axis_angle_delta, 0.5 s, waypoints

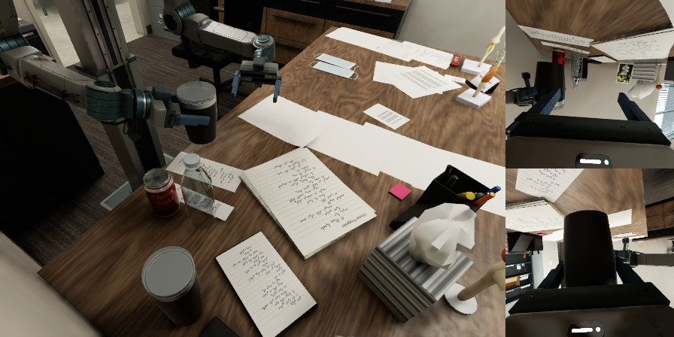R 357 -84 177, 52 78 -34, -84 55 -1, 90. L 425 83 158, 37 -90 -25, 93 38 0, 110. Camera 772 -517 566, -35 61 -72, 85 52 2

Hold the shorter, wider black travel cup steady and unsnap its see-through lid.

right position: 0.3 5.2 -8.8; rotation: 0.01 0.00 1.00 14.8; gripper: 7.0
left position: -7.4 -3.7 -2.5; rotation: -0.71 -0.22 -0.66 18.7
